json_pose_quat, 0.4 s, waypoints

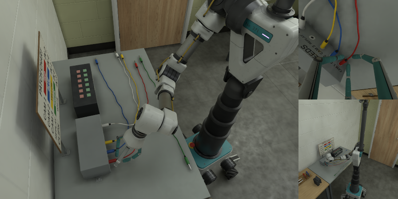R 611 -13 45, 40 -10 -91, -2 99 -12, 30, tips 0 -22 200, 18 11 200, -19 11 200. Base. Camera 736 369 920, -35 -53 -77, -86 51 4
{"arm": {"position": [0.611, -0.013, 0.045], "rotation": [0.201, -0.023, 0.978, -0.055], "gripper": 0.030, "thumb": [0.000, -0.022, 0.200], "index": [0.018, 0.011, 0.200], "middle": [-0.019, 0.011, 0.200]}, "base": [0.000, 0.000, 0.000]}

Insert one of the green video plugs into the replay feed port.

{"arm": {"position": [0.507, 0.034, 0.096], "rotation": [0.237, -0.232, 0.943, 0.014]}}
